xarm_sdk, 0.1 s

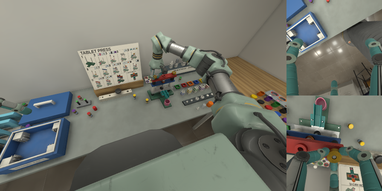R 589 -275 228, 0 0 -100, 35 94 0, 26, tips 0 -20 146, 18 10 146, -19 11 147. L 328 330 451, 0 0 -100, 0 -100 0, 142, tips 0 82 147, 71 -41 147, -71 -41 147. Base. Camera 98 -24 685, 59 -20 -78, -31 -95 0
right.set_servo_cartesian([588.6, -275.3, 227.5, -179.9, -0.1, 159.6])
right.set_gripper_position(156)
right.move_thumb(0.0, -20.5, 146.0)
right.move_index(18.1, 9.7, 145.8)
right.move_middle(-19.4, 10.6, 146.7)
left.set_servo_cartesian([328.2, 329.6, 450.9, -180.0, 0.1, 0.1])
left.set_gripper_position(850)
left.move_thumb(0.0, 82.0, 146.6)
left.move_index(71.1, -41.1, 146.5)
left.move_middle(-71.1, -41.0, 146.5)
base.move(0.0, 0.0, 0.0)

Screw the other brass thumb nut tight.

right.set_servo_cartesian([589.2, -273.8, 228.2, -179.9, -0.1, 126.1])
right.set_gripper_position(66)
right.move_thumb(0.0, -6.4, 139.8)
right.move_index(-1.7, 4.4, 136.7)
right.move_middle(0.1, -1.5, 136.3)
base.move(0.1, 0.0, 0.0)
